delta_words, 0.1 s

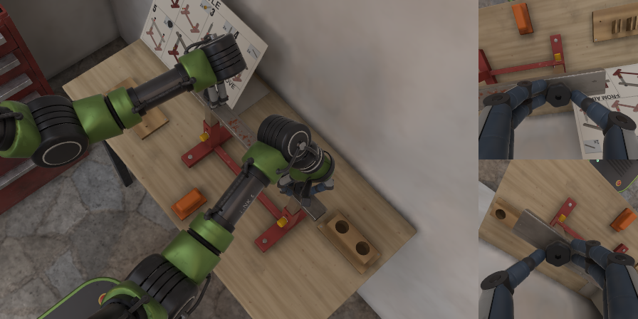R 177 989 384, -2 100 0, -99 -2 12, 34, tips 0 -26 145, 12 25 147, -12 25 147. L -30 989 626, 1 100 -2, -43 2 90, 32, tips 0 25 145, 12 -24 146, -12 -24 146. Base. Camera 1270, 4 91 42, 100 -4 0

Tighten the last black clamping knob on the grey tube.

R right 1 up 1 near 1 tipaway 1 ccw 37 tipright 1 open 1t500500500i500500500m500500500 L left 1 up 2 away 1 tipaway 1 ccw 37 tipleft 1 close 1t500499500i500500500m500500500 B500500500
